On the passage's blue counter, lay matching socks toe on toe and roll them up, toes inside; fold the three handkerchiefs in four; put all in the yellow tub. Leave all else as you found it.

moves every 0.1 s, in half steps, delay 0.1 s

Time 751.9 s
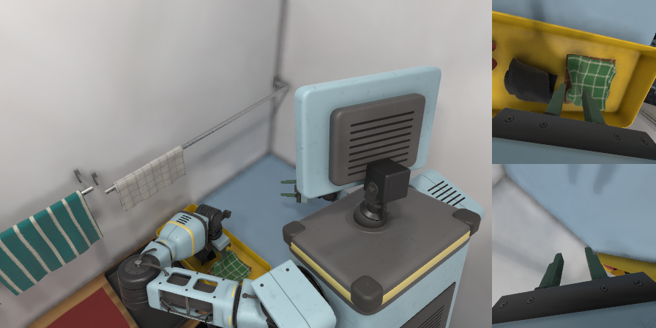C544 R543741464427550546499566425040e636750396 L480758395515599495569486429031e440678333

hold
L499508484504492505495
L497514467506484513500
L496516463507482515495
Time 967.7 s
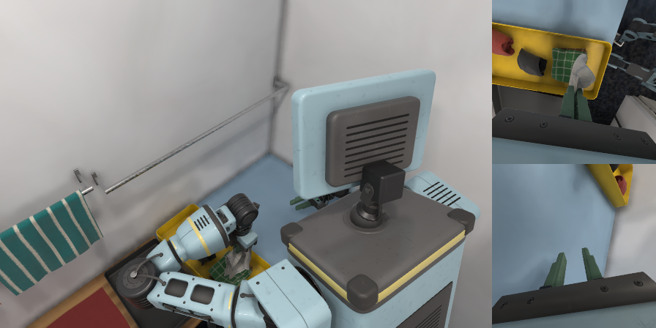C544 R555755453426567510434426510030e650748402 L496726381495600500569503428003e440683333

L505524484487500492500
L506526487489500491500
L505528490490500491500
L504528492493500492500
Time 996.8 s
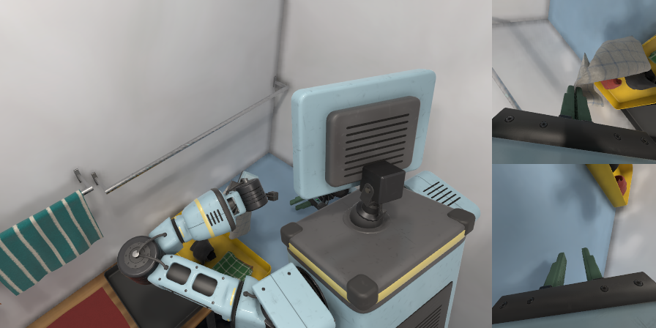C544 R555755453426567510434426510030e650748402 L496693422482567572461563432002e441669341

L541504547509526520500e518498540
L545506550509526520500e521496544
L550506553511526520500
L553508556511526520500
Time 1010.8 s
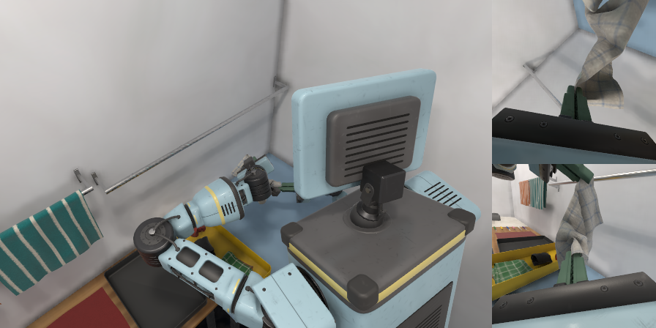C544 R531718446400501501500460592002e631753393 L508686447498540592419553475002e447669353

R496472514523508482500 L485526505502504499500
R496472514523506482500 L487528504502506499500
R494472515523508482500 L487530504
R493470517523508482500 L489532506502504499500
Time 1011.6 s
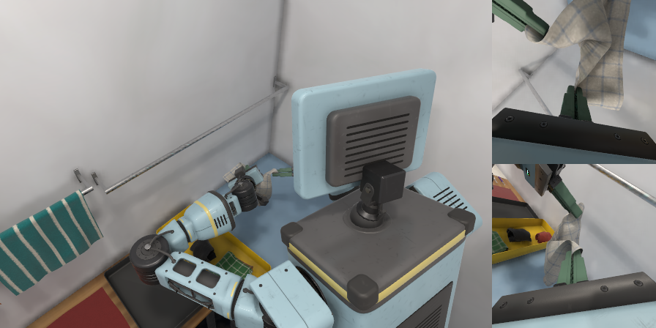C544 R529706452405526516495434575002e625747412 L503698449503537593417553482002e444679347

R489468518523508482500 L489540506502504499500
R489468518523508482500 L489542506502504499500
R487468519523508482500 L490542508502506499500
R486468520523508480500 L490542508
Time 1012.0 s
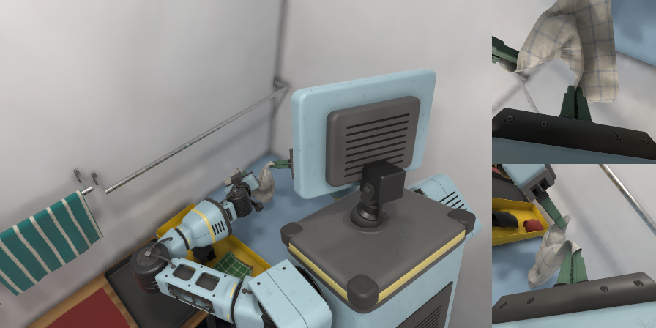C544 R526698457411536528488422561002e619741423 L500708451507536593417554485002e444684344

R483468518523508480500 L492544507503504501500
R484468516521506482500 L494544506503504501500
R491480510513504489500 L497528503
L498510501
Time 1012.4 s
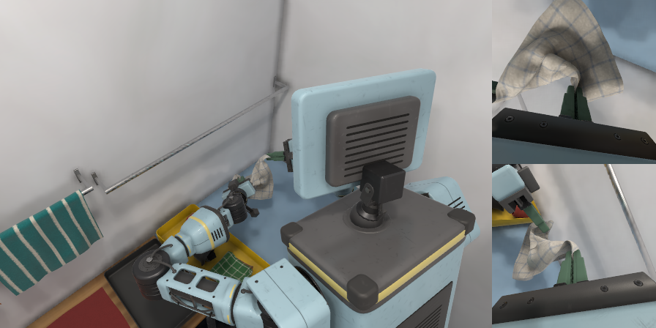C544 R523692460417542538481416550002e612733432 L499716452509535593416554489002e444690342

R501500502502500499500
hold
hold
hold
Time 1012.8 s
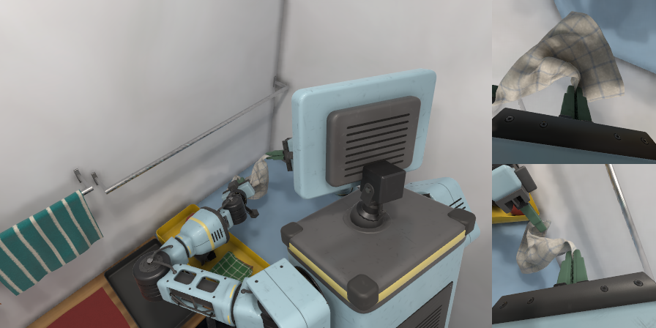C544 R523691461419542540479415548002e611731433 L498718452510535593416554489002e444691342

hold
L501500502502500499513
hold
L500500500
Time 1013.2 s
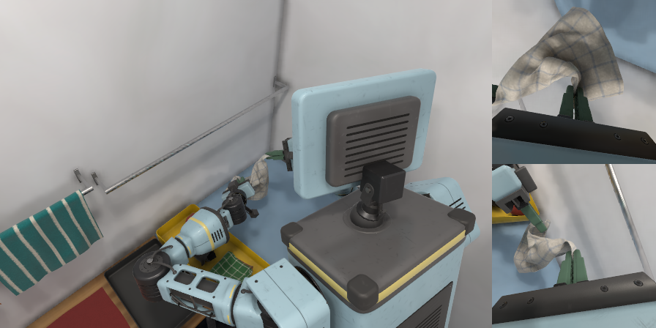C544 R523691461418542540479415548002e611731433 L498718452510534594416554489005e444691342

hold
L500500500500500500515
L500500500
hold
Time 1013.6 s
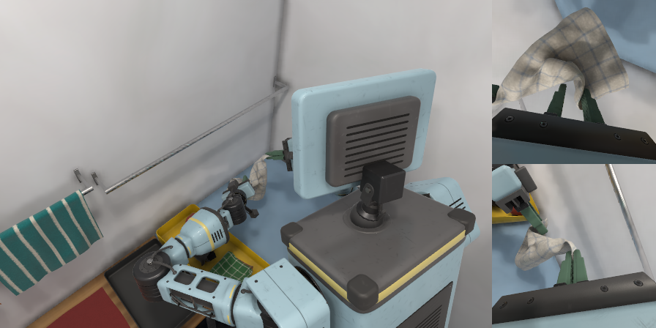C544 R523691461418542540479415548002e611731433 L498718453510534594416554489030e444691342

hold
hold
hold
hold
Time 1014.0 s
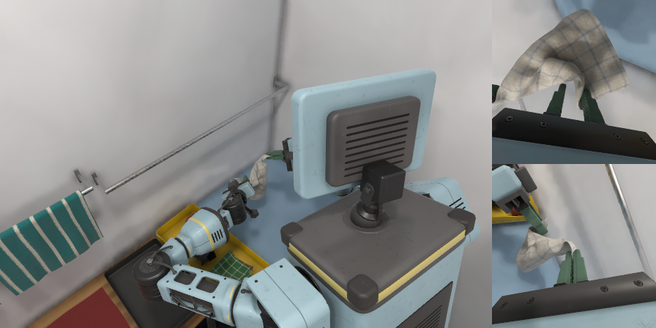C544 R523691461418542540479415548002e611731433 L498718452510534594416554489030e444691342

hold
hold
hold
hold
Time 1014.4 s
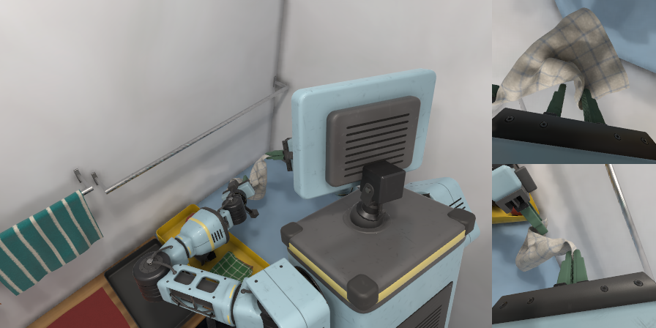C544 R523691461418542540479415548002e611731433 L498718452510534594416554489030e444691342

hold
hold
hold
hold
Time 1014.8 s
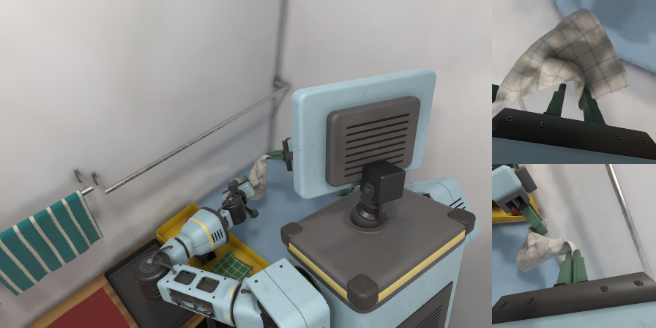C544 R523691461418542540479415548002e611731433 L498718452510534594416554489030e444691342

hold
hold
hold
hold
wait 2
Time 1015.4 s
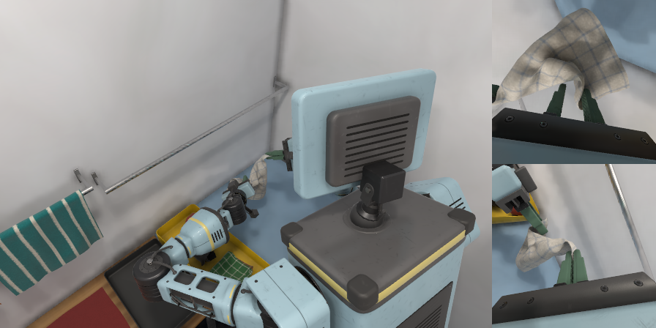C544 R523691461418542540479415548002e611731433 L498718452510534594416554489030e444691342

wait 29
L501498497
L500496494
L497494486500500500503
L496492476
L495488466
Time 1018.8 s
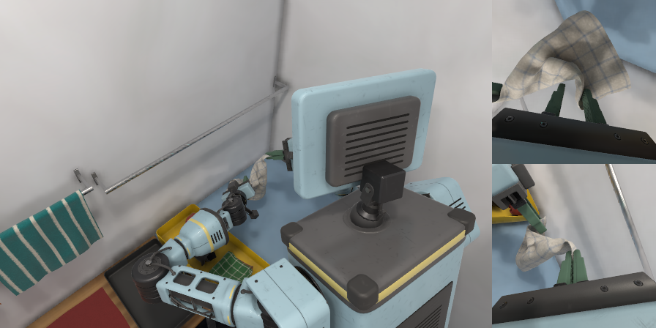C544 R523691461418542540479415548002e611731433 L498717450510534594416554489033e444691341

L496484457
L494482451500500500503
L495480447e483478455
L495484453
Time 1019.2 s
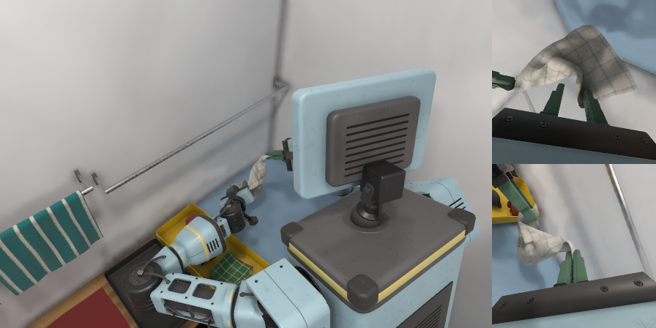C544 R523691461418542540479415548002e611731433 L497713441510534594416554489036e441689334

L498492475
hold
hold
hold
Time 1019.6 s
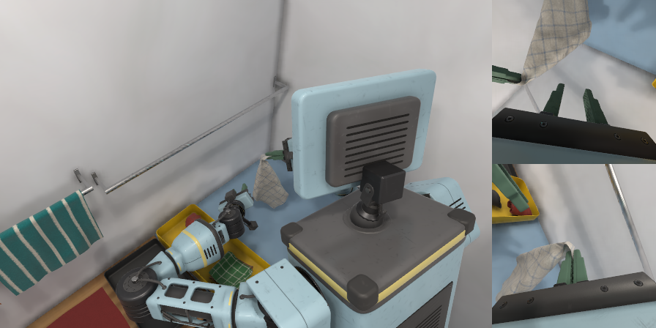C544 R523691461419542540479415548002e611731433 L497712436510534594416554489036e439687329

hold
hold
hold
hold
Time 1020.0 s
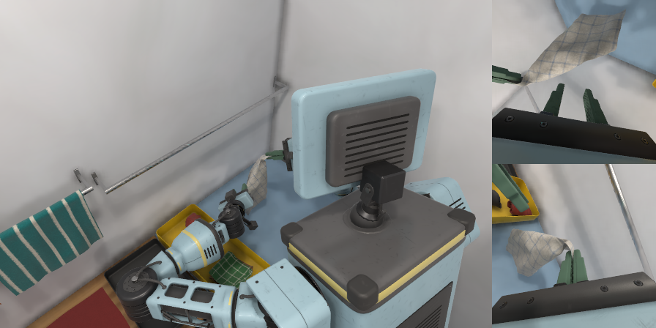C544 R523691461418542540479415548002e611731433 L497712436510534594416554489036e439687329

hold
hold
hold
hold
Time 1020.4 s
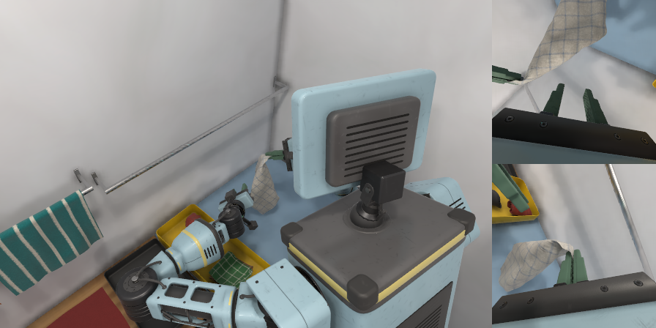C544 R523691461418542540479415548002e611731433 L497712436510534594416554489036e439687329

hold
hold
hold
hold
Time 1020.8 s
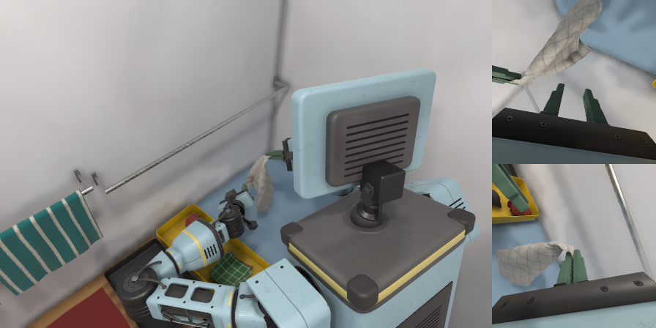C544 R523691461418542540479415548002e611731433 L497712436510534594416554489036e439687329

hold
hold
hold
hold
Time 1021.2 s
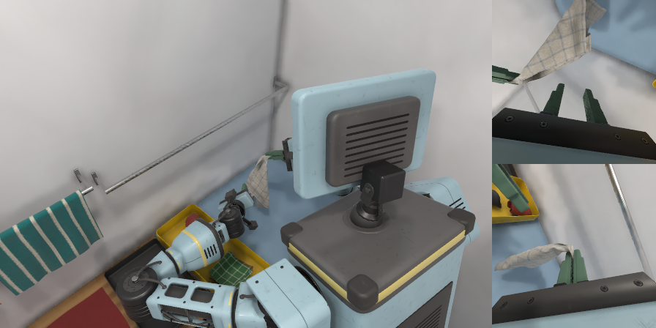C544 R523691461418542540479415548002e611731433 L497712436510534594416554489036e439687329

hold
hold
hold
hold
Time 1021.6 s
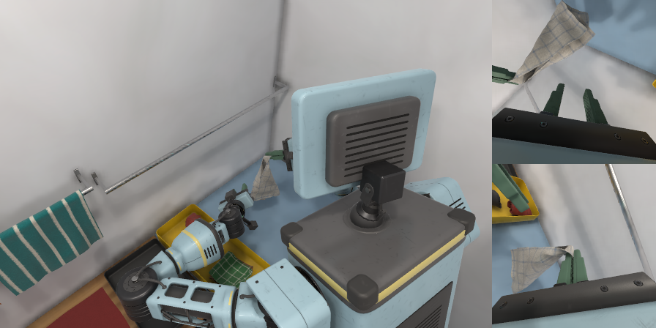C544 R523691461418542540479415548002e611731433 L497712436510534594416554489036e439687329

hold
hold
hold
hold
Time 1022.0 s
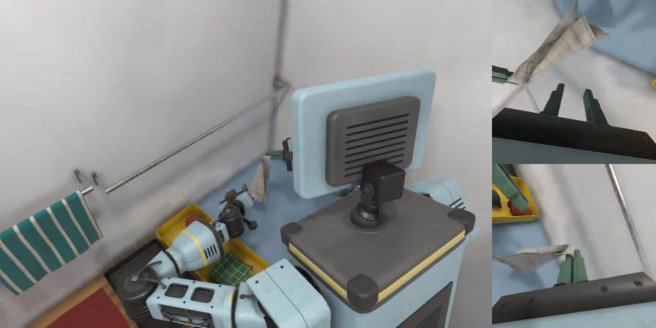C544 R523691461418542540479415548002e611731433 L497712436510534594416554489036e439687329

hold
hold
hold
hold
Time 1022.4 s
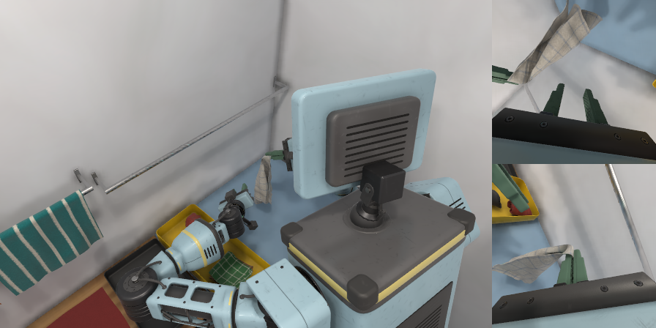C544 R523691461418542540479415548002e611731433 L497712436510534594416554489036e439687329

hold
hold
hold
hold
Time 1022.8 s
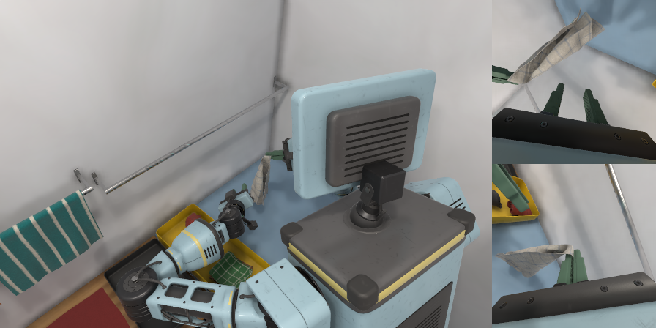C544 R523691461418542540479415548002e611731433 L497712436510534594416554489036e439687329

hold
hold
hold
hold
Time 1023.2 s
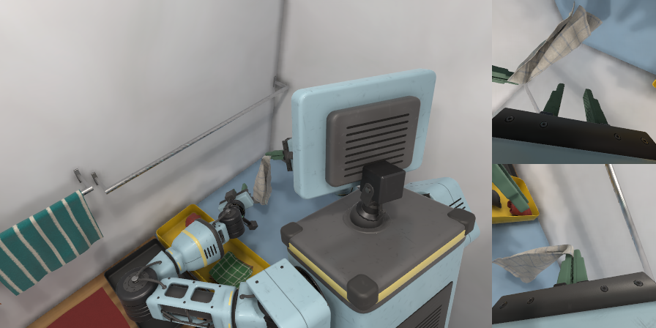C544 R523691461418542540479415548002e611731433 L497712436510534594416554489036e439687329

hold
hold
hold
hold
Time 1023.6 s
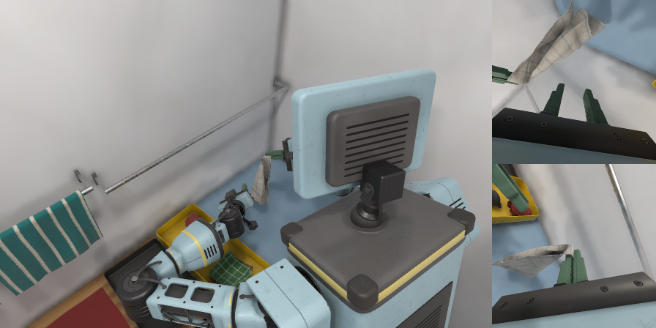C544 R523691461418542540479415548002e611731433 L497712436510534594416554489036e439687329

hold
hold
hold
hold
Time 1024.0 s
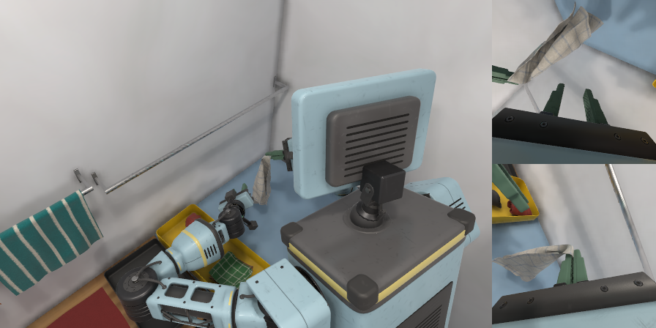C544 R523691461418542540479415548002e611731433 L497712436510534594416554489036e439687329

hold
hold
hold
hold
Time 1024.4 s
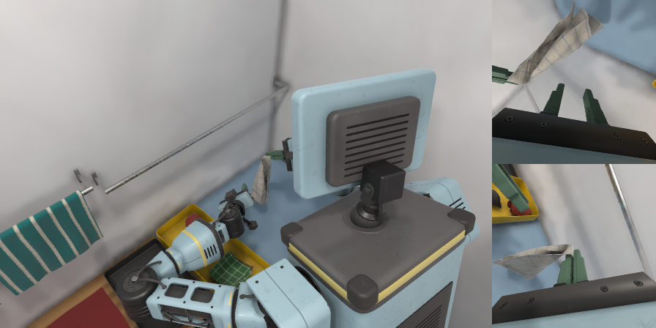C544 R523691461418542540479415548002e611731433 L497712436510534594416554489036e439687329

hold
hold
hold
hold
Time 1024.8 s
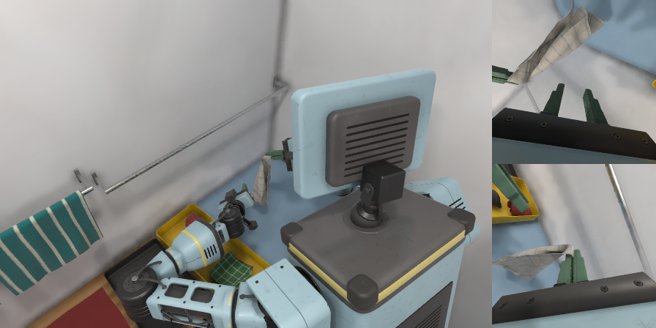C544 R523691461418542540479415548002e611731433 L497712436510534594416554489036e439687329

hold
hold
hold
hold
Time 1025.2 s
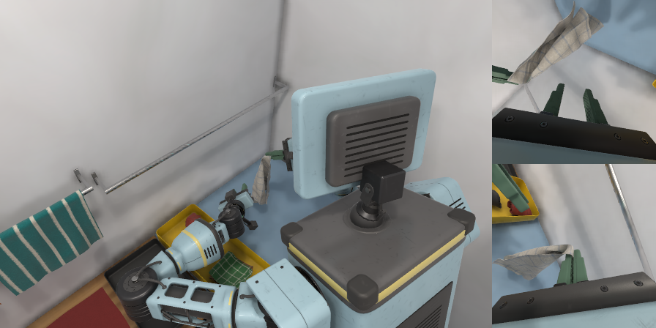C544 R523691461418542540479415548002e611731433 L497712436510534594416554489036e439687329

hold
hold
hold
hold
hold
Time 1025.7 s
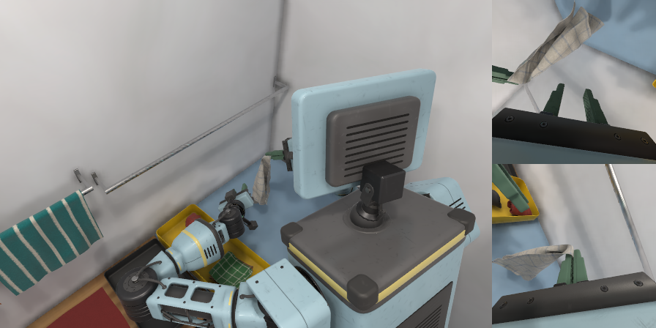C544 R523691461418542540479415548002e611731433 L497712436510534594416554489036e439687329

hold
hold
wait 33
L500502500497496486500
L503504501495490472497
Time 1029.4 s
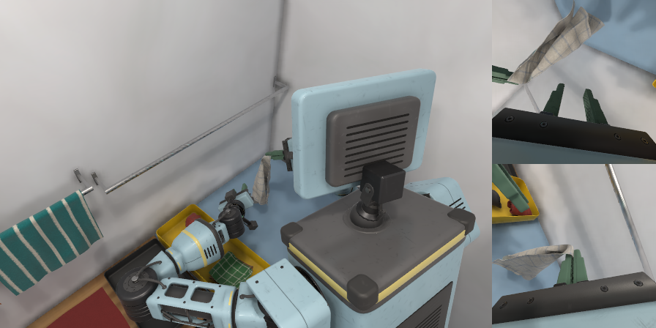C544 R523691461418542540479415548002e611731433 L497712436510534594417555489036e439687329

L503506503494488468500
L506508504494490468500
L505508503495490468500
L505508503495488468497
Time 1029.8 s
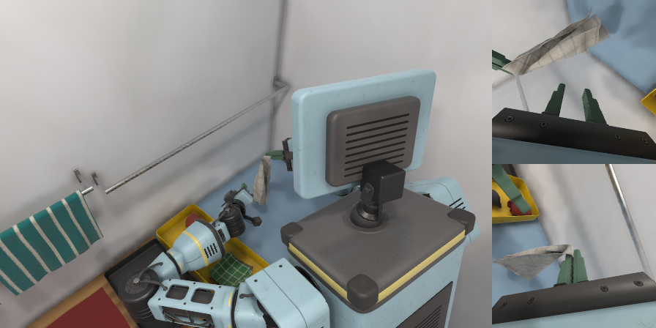C544 R523691461418542540479415548002e611731433 L497713437510535593431570481033e440690329

L505506503495488468500
L505508503495488468500
L507508502494490468500
L507508502494490468497
